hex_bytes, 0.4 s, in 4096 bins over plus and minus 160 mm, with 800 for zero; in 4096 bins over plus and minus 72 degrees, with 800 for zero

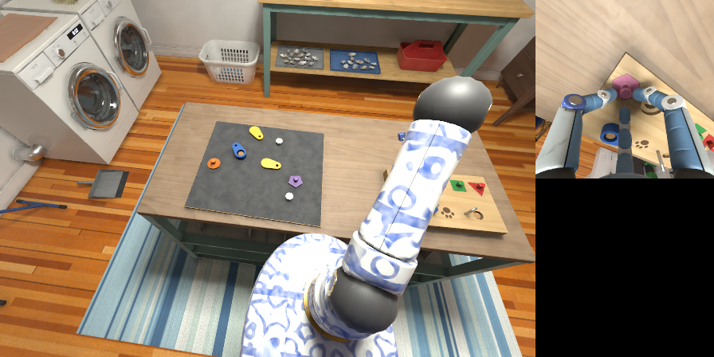R 493 695 440, 0 100 1, 100 0 0, 27, tips 0 -22 146, 19 11 146, -19 11 146. Base. Camera 777, 0 85 52, 100 0 0

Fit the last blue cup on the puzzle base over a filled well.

89059D7758008008009A38007378008A585D7FF74E8687FF800800800
